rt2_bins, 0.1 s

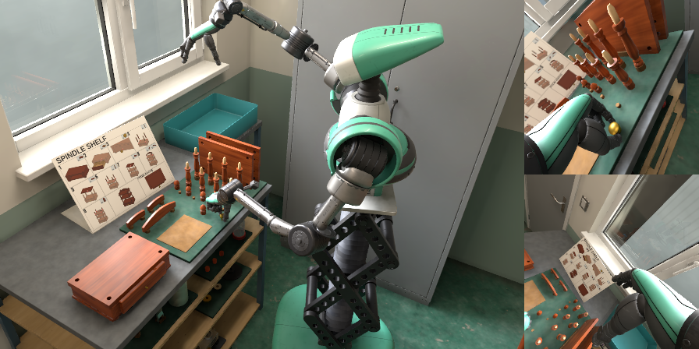R 556 -169 570, 0 0 -100, 100 0 0, 96, tips 15 -12 123, 21 106 124, 4 106 125, -13 107 122, -28 104 102. L 460 -16 32, 0 0 -100, -62 78 0, 10, tips 15 -28 125, 15 -63 126, 6 -43 74, -10 -40 66, -22 -39 59. Base. Camera 163 1240 1112, 10 -82 -57, -99 -14 3

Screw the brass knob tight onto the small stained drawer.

0 128 128 128 128 128 128 0 128 128 128 128 128 128 128 128 128 128 128 128 128 128 128 128 128 128 128 128 128 255 128 126 128 128 130 128 128 128 127 128 128 127 128 128 128 128 128 128
